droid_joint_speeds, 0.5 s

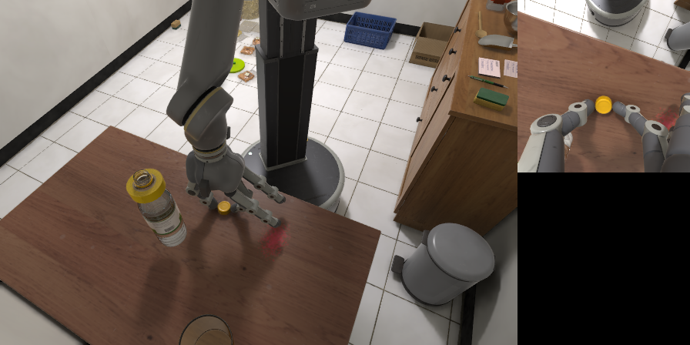R joints 41 58 4 76 -19 53 -109, 573 -412 974, 0 0 -100, 51 86 0, 31, tips 0 -28 176, 30 124 157, 0 26 178, -30 124 157. Torso joints 940. Camera 962 -428 1552, -61 16 -78, 30 95 -4

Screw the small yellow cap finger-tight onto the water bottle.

[0.00, 0.00, 0.00, 0.00, 0.00, 0.00, 0.00, 0.93, 0.000, 0.022, -0.008, 0.000, -0.015, 0.012, 0.000, -0.034, -0.012, 0.000, -0.020, 0.015, 0.000]
